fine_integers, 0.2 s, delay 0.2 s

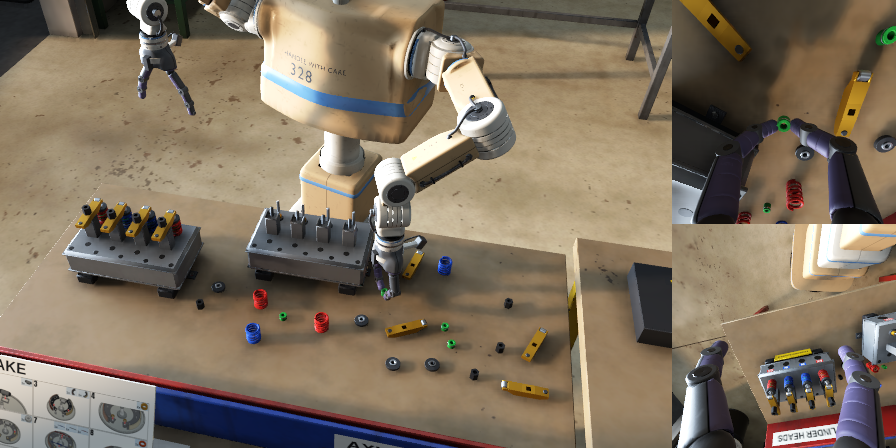R 324 -305 299, 0 0 -100, 0 100 0, 126, tips 0 -74 146, 0 74 147. L 404 320 44, 1 0 -100, 62 78 0, 12, tips 0 15 146, 0 -14 146. Base. Camera 1304 674 1142, -65 -34 -68, -47 88 1
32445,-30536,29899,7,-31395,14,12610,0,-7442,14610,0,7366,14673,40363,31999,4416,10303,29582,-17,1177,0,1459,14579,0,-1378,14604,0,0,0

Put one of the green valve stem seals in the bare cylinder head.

32433,-30568,29886,7,-31404,19,12610,0,-7436,14613,0,7360,14675,40044,28548,12627,9243,30033,-5,33,0,921,14368,0,-757,14366,3,-6,-3
